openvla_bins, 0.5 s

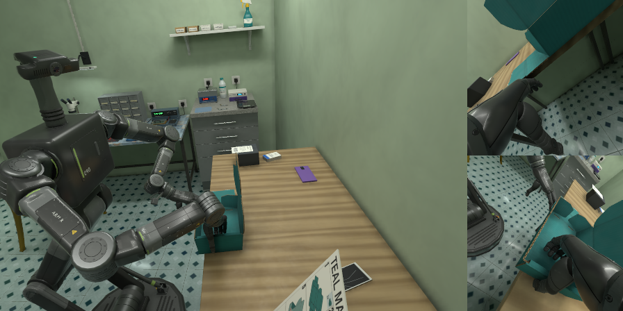R -72 301 939, 9 94 32, -5 -32 95, 64, tips 15 8 124, 21 91 125, 4 84 125, -12 82 122, -27 84 109. L -188 271 1228, 30 86 42, -95 27 14, 96, tips 15 23 117, 21 -117 118, 4 -117 119, -13 -118 115, -28 -114 95. Base. Camera 1548, -8 -90 -44

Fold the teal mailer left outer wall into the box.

128 128 128 128 128 128 166 128 128 128 128 128 128 128 128 128 128 128 128 128 128 128 128 125 128 128 128 130 255 128 128 128 128 128 128 128 127 127 128 128 128 128 128 128 128 128 128
